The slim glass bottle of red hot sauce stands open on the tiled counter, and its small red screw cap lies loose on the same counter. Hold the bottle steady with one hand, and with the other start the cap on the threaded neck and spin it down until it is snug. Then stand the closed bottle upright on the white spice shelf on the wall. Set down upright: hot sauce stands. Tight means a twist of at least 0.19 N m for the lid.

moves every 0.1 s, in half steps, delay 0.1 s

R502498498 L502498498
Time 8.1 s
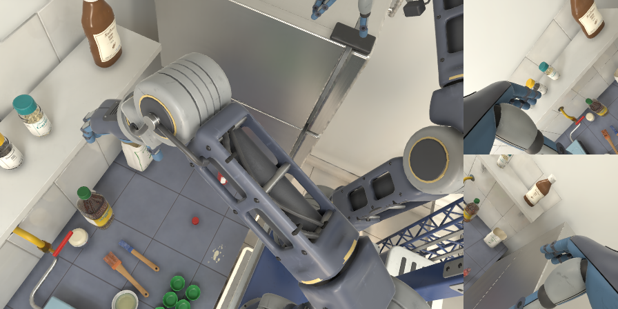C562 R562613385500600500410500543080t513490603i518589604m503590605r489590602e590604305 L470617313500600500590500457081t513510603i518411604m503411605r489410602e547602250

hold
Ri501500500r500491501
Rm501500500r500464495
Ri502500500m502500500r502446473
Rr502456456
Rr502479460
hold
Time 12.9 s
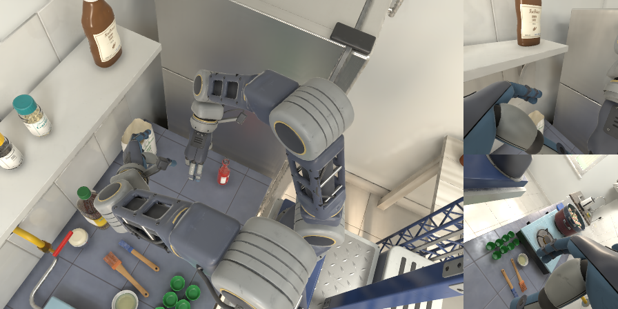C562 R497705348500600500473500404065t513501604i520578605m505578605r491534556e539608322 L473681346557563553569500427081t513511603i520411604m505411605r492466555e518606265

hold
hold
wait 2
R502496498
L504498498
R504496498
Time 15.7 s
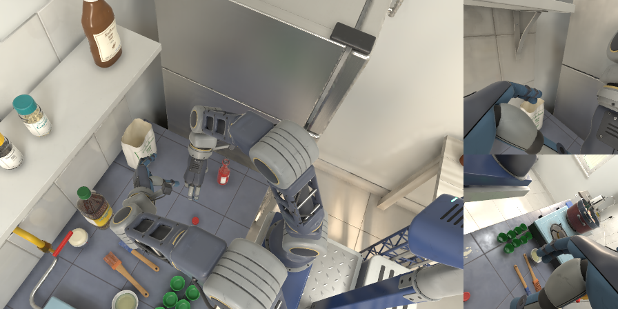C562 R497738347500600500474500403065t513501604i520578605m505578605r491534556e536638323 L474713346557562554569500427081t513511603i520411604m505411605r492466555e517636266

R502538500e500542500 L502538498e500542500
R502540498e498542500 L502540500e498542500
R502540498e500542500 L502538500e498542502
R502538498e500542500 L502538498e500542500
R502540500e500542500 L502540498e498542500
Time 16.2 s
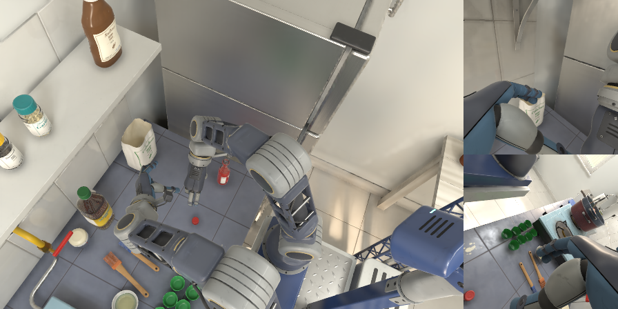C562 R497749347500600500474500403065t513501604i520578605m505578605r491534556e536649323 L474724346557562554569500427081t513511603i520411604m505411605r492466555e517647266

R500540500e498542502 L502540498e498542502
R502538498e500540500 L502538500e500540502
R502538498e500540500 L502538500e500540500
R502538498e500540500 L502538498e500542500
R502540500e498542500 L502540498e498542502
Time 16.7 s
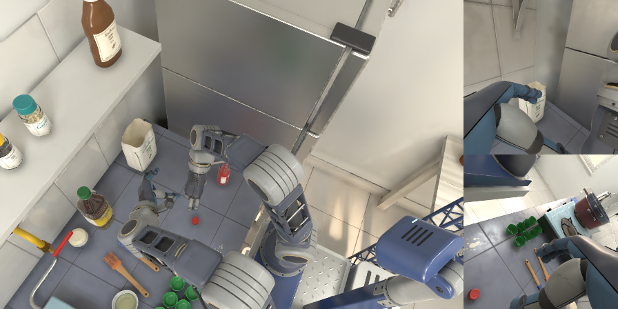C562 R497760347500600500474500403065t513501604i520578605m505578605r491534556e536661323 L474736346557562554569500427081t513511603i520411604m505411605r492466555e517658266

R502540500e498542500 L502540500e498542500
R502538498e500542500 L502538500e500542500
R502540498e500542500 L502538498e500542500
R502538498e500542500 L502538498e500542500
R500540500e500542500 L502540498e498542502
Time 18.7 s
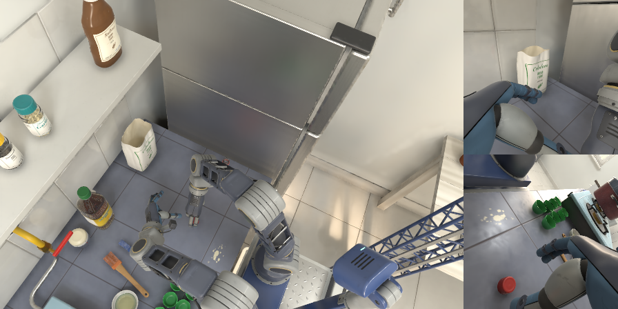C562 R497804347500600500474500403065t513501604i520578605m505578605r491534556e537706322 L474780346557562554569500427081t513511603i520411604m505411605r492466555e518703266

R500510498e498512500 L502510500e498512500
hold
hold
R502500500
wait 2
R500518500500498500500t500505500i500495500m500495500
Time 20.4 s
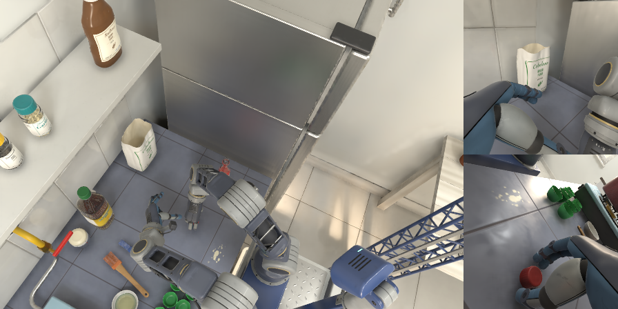C562 R496821347500600500475500403038t513513604i520564605m505564605r491534556e526715326 L474781347557562554569500427081t513511603i520411604m505411605r492466555e518706265

Rt500504500i500495500m500495500
Rt500504500i500495500m500495500
Rt500504500i500495500m500495500
Rt500504500i500495500m500495500
Rt500504500i500495500m500495500
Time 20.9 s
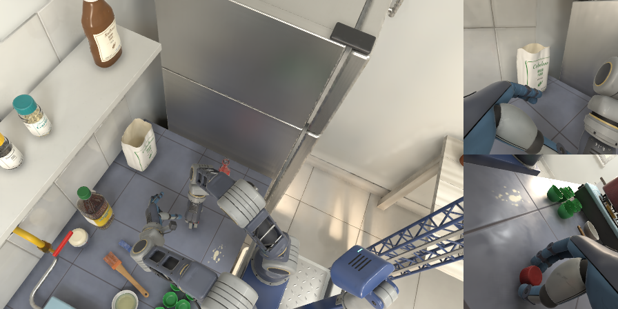C562 R496821347500600500475500403026t513518604i520557605m505557605r491534556e526715326 L474781346557562554569500427081t513511603i520411604m505411605r492466555e518706265

Rt499500500i500495500
Rt500501500i500499500m500499500
Rt501513497i499495498m500495497r500500498
Rt503525492i499491496m500490495
Rt503531488i498486495m500486493r500500497
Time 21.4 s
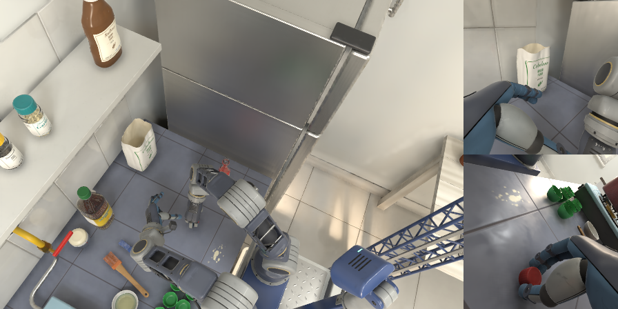C562 R496821347500600500475500403022t513519605i520553606m505554606r491534556e526715326 L474781346557562554569500427081t513511603i520411604m505411605r492466555e518706265

hold
R502496500502502500500i497485495m499485494r500500498
R504478504500510500500m498485493r500500498
R508456508500518500500t503528489r500500498
R509440512500524502500
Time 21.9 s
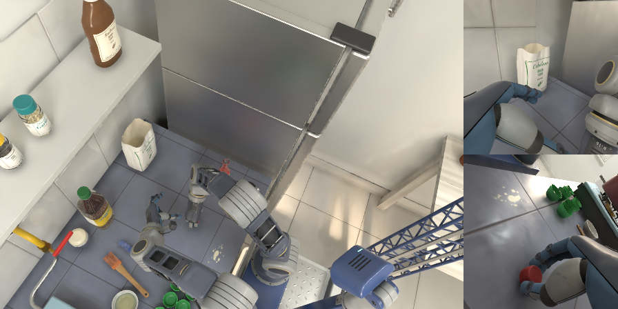C562 R496820348500600500472500404019t513522604i520553605m505554605r491534552e528714326 L474781347557562554569500427081t513511603i520411604m505411605r492466555e518706265

R511430514500530502500r500500498
R513422519500534500500
R513418519500536500500
R513416519500536500500t502528489r500501498
R513418519500536500500
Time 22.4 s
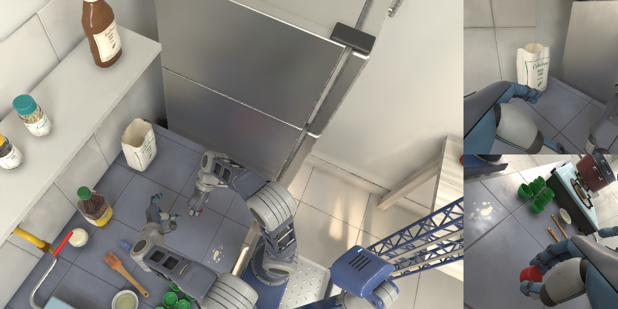C562 R499800352500600500446500416019t513522604i519554606m504553605r491534549e547706322 L474781346557562554569500427081t513511603i520411604m505411605r492466555e518706265

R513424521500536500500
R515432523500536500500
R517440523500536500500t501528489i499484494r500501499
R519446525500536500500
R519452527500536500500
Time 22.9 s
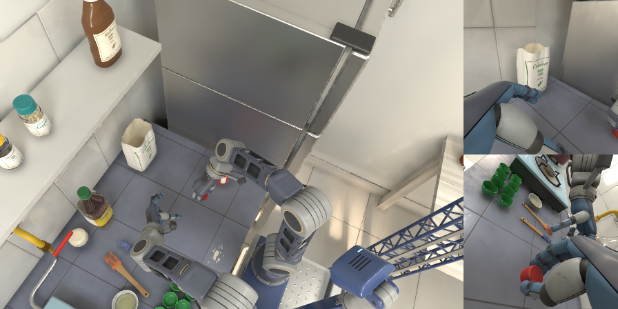C562 R503781358500600500421500439019t513522604i520553606m503553605r491535548e567702318 L474781347557562554569500427081t513511603i520411604m505411605r492466555e518706266

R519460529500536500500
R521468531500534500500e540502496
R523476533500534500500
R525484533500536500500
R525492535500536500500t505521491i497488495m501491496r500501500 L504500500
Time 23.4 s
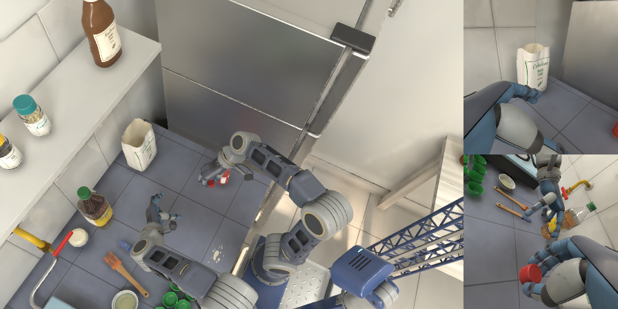C562 R508771367500600500405500468003t511531602i521548604m504546602r491536547e579703316 L474781347557562554569500427081t513511603i520411604m505411605r492466555e518706266

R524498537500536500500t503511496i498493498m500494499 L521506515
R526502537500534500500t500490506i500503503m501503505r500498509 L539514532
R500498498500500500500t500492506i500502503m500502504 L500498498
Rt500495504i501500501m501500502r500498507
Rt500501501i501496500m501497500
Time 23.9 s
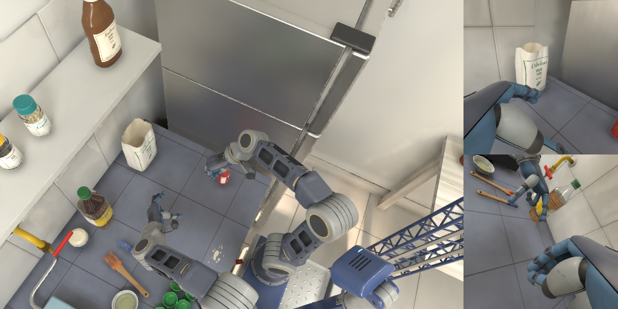C562 R511770372500600500401500487000t513535603i519545605m505545605r491534553e582703315 L475782347557562554569500427081t513511603i520411604m505411605r492466555e518706266

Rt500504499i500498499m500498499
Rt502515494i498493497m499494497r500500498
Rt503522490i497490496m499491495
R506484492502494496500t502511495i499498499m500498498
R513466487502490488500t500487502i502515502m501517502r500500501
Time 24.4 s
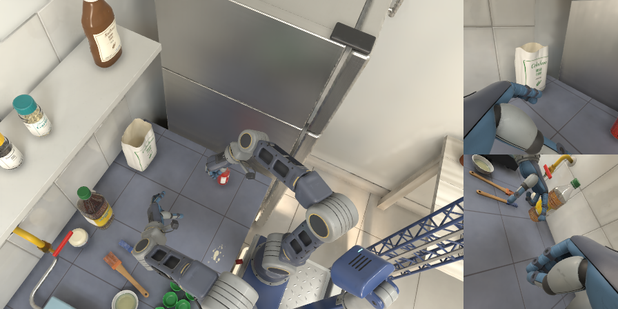C562 R511770372500600500401500487000t513538603i520543605m505542604r491534554e582703315 L475782347557562554569500427081t513511603i520411604m505411605r492466555e518706266

R517454477503486484500t499466503i501527502m501532502
R519448469505480480500t499463502i501527501m501531501r500500502
R522444461505476478500i499522499m499521500
R524446453507476478500m499509499
R524450447507476478500i499506499
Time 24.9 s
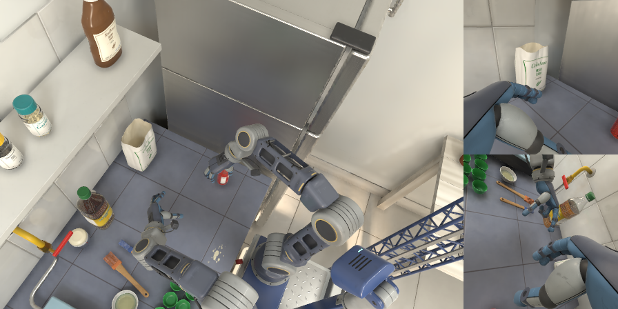C562 R516758366515599505405516472054t512506605i521571607m506574606r491534555e586703313 L475782347557562554569500427081t513511603i520411604m505411605r492466555e518706266

R524452443507474478500
R525456439509474478500
R525462435509474480500
R527466431509474480500
R525468431509474480500
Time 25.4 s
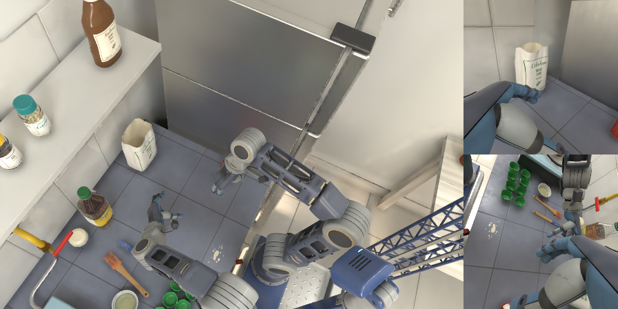C562 R523746351531593519420537453063t512501605i520577606m506577605r491534556e593705311 L475782347557562554569500427081t513511603i520411604m505411605r492466555e518706266

R523472433507476482500
R521478437507478486500
R520482441506480488500
R518486447506482488500
R514488457504486490500
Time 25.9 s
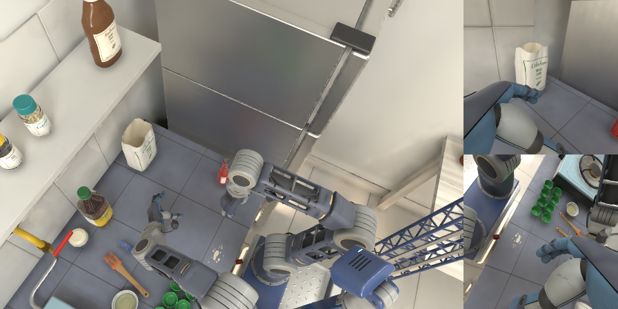C562 R529739334539586534438552441064t512501605i520577606m506577605r491534556e598707309 L475782347557562554569500427081t513511603i520411604m505411605r492466555e518706266

R511490464502488492500
R507494478502492496500
R504498492
hold
hold
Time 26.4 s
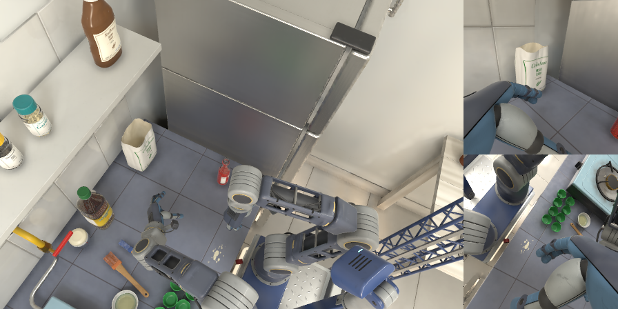C562 R531737326540582540447557437064t512501605i520577606m506577605r491534556e600707309 L475782347557562554569500427081t513511603i520411604m505411605r492466555e518706266

hold
Li499500500m500503500
Li497500500m499520498
Li495500500m499543483
R502498498 Li494500500m500547463
Lm500530463
Lm501512476
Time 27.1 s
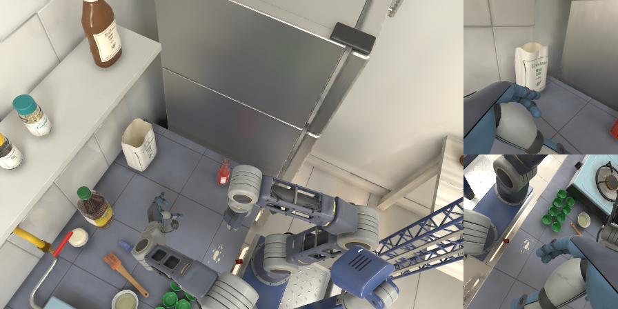C562 R531737327540582540447557437064t512501605i520577606m506577605r491534556e600707309 L475782347557562554569500427066t513511603i515411604m504452589r492466555e518706266

hold
Lm500501495
Lt508499500i504500500m500505499r500503501
Lt510499500i505497499m500501504r500500505
Lm500497507r499499506
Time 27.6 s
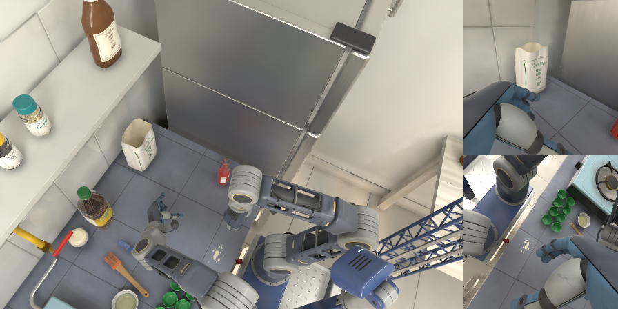C562 R531737326540582540447557437064t512501605i520577606m506577605r491534556e600707309 L475782347557562554569500427059t514510603i514413605m505464564r492467556e518706266

Li502495498m499497507r499499507
Li501495498m499496507r499498507
Lm499496507r499498507
Lm500495507r500497507
Lm500495507r500496507
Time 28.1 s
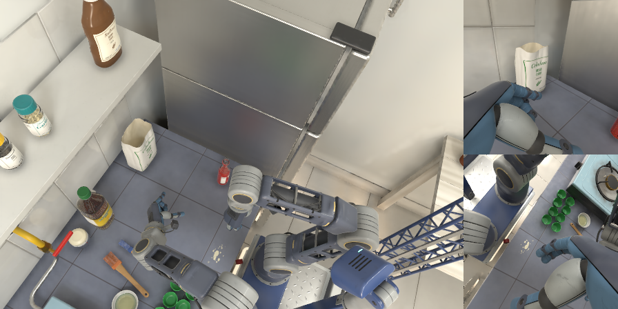C562 R531737326540582540447557437064t512501605i520577606m506577605r491534556e600707309 L475782347557562554569500427060t522509603i518413605m504461575r490466566e518706266

Lm500494507r500496507
Lm500494506r500495507
Lm500493506r500495506
Lm500493506r500494506
Lm500492505r500494506
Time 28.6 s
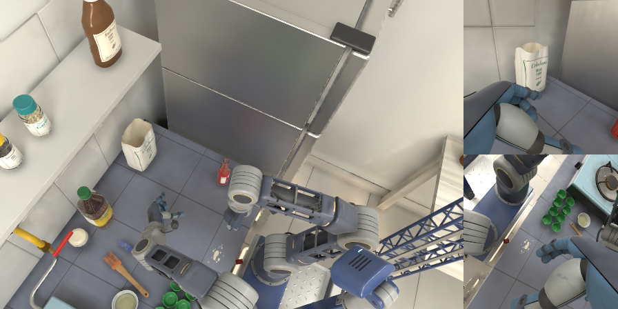C562 R531737326540582540447557437064t512501605i520577606m506577605r491534556e600707309 L475782347557562554569500427064t523510603i518412605m504453585r490459577e518706266

Lm500492505r500493506
R503494514500502502500 Lm500491505r500493505
R507488534500504506500 Lm500491504r499492505
R510482550500508510500 Lm500491504r499492505
R513478563500508512500 Lm500490503r499492504
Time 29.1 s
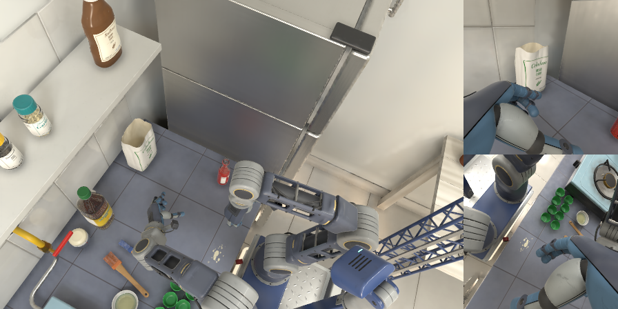C562 R532736330540583539445556438064t512501605i520577606m506577605r491534556e600707310 L475782347557562554569500427071t523510603i518412605m504440593r490449585e518706266

R515476575499510514500 Lm500490503r500491504
R515474583499510516500 Lm500489502r500491503
R515474581499510514500 Lm500489501r500490503
R513476573500510512500 Lm500489501r499490502
R513480563500508512500 Lm500489500r499490501
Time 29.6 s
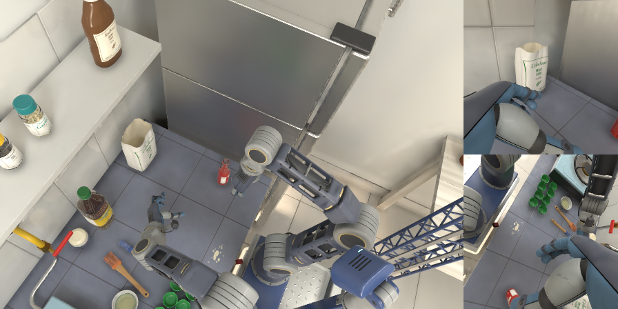C562 R535730350532588535433547443064t512501605i520577606m506577605r491534556e598707311 L475782347557562554569500427079t523509603i518412605m504424598r489435592e518706266

R512482553500506510500 Lm500489499r499490501
R508484542500506508500 Lm500489499r499489500
R507488534500504508500 Lm500489498r499489500
R505492520 Lm500491499r499489499
R504496506 Lm500493499r500490498
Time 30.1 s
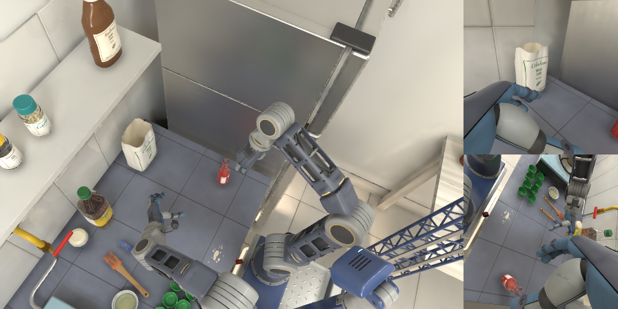C562 R537726365525591532425539447064t512501605i520577606m506577605r491534556e594705313 L475782347557562554569500427081t523510603i518412604m504405597r488417593e518706266

Lm500495500r500492499
Lm500496500r500494499
Lm500496500r500495500
L504500500500502502500m500496500r500496500
L514504503498510504500m500496500r500496500
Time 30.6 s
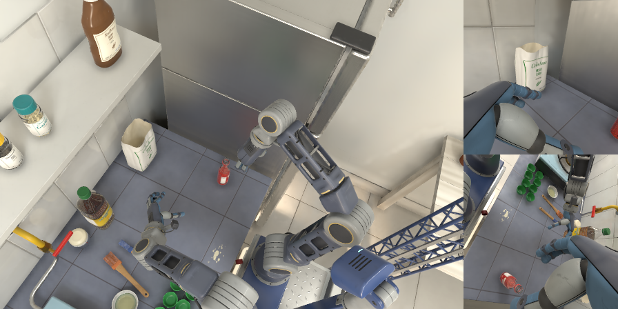C562 R537726365525591532425539447064t512501605i520577606m506577605r491534556e594705313 L475782347557562554569500427081t523510603i518411604m504397596r488406592e518706266

L530510505498520508500m500496500r499496500
L546518506498534512500t500499501m500496500r499496500
L562524507497546516500m500496499r500497500
L576530505497558518500t501500500m500496499r500496500e479510515
L586536498499568520500m500496499e475512517
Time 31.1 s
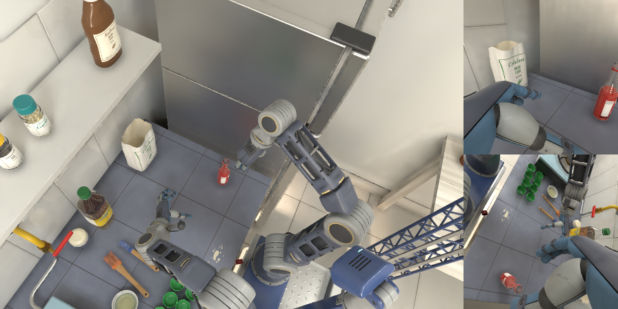C562 R537726365525591532425539447064t512501605i520577606m506577605r491534556e594705313 L485786349563568538549504413081t522509604i518411604m504391596r487400592e516707268

L593536488503578522500m500496499r500496500e473514521
L597536478507588520500m500496499r500496499e473516525
L594536464511596518500t499500500m500496499r500496499e469518527
L586534454515602517500m500496499r499496498e469522527
L574530445522608511500m500496498r499496499e467524529
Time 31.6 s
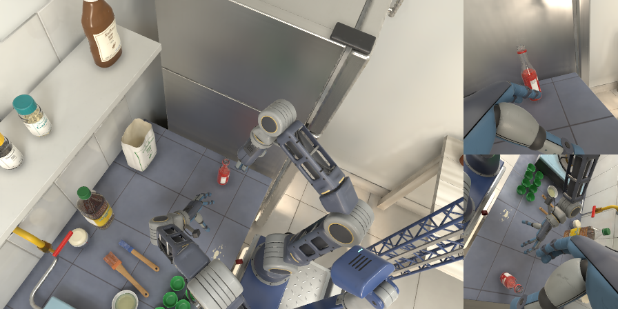C562 R537726365525591532425539447064t512501605i520577606m506577605r491534556e594705313 L509797343559580492473510404081t523510603i518411604m504385594r487394591e509711274

L561528438524610505500m500496498r499496499e467526531
L545522436526612501500m500496498r500497499e467526529
L527518437528612497500m500496498r500496498e469528527
L508514444528608491500m500496498r500496498e469528525
L492512454527604487500m500496497r500496498e469530525
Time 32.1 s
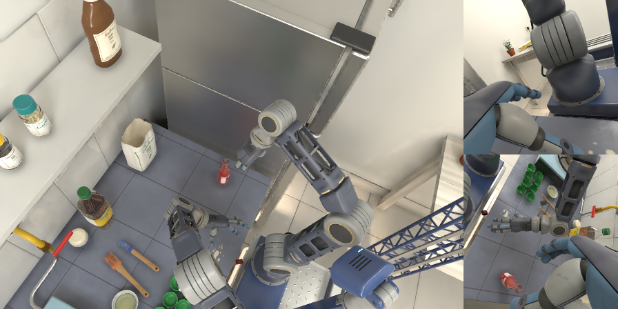C562 R537726365525591532425539447064t512501605i520577606m506577605r491534556e594705313 L523805326529589465405523480081t522510603i518410604m504378591r486388589e500718281

L481508465523600485500m500496496r500496498e471530525
L473506477521594485500m500496496r500496497e473528523
L468504489519588485500r500496497e475526519
L466502497517580485500r499496496e477526517
L466500505513570487500e479524513
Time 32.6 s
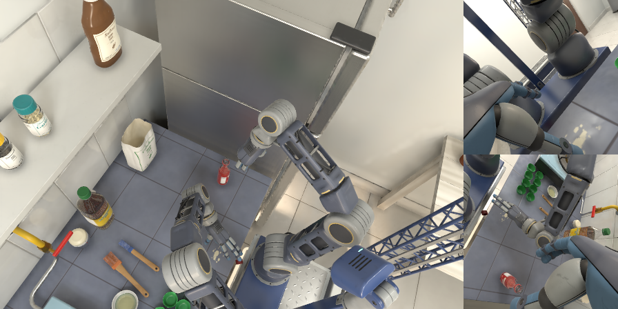C562 R537726365525591532425539447064t512501605i520577606m506577605r491534556e594705313 L517807318510594468433530568081t522510603i518410604m504372586r486382585e493726287

L470498509510560488500e484520511
L474496511508550492500r500499499e486518509
L477494513506540494500e488516509
L484496511504532496500e492512508
L488496507502522496500e496508506
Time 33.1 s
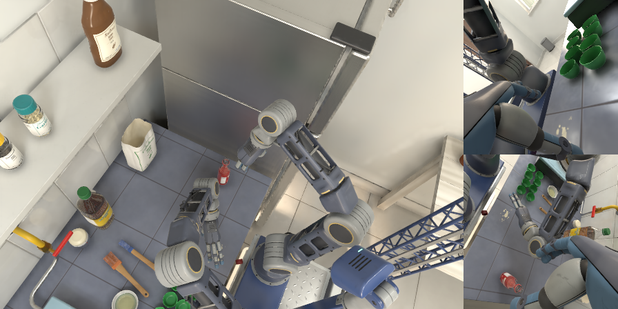C562 R537726365525591532425539447064t512501605i520577606m506577605r491534556e594705313 L508807321504596473481527594081t522510603i518410604m504371586r485378582e488731290

L494496504500512498500e496506504
hold
Li500499500
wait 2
Lt498495501i500502501
Lt498493501i500508502
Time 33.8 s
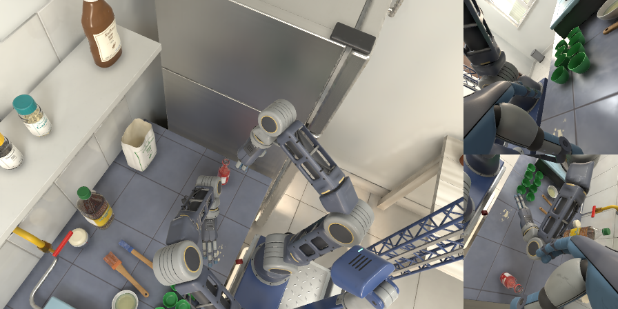C562 R537726365525591532425539447064t512501605i520577606m506577605r491534556e594705313 L506807322502596474492526596081t522510603i518410604m504371586r485378582e487732291

Lt498494501
Li500506502
Lt502500500i500507501
Lt502501500i500506501
Li500502500
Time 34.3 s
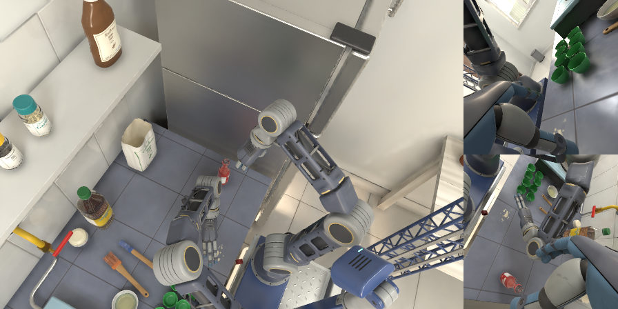C562 R537726365525591532425539447064t512501605i520577606m506577605r491534556e594705313 L506807322502596474492526596081t521503605i518419606m504371586r485378582e487732291

Li500503500
Lt499499500
Lt498499500
Li500503500
Lt501500500
L504500498500502500500t502502500
L520504495500508500500i500501499
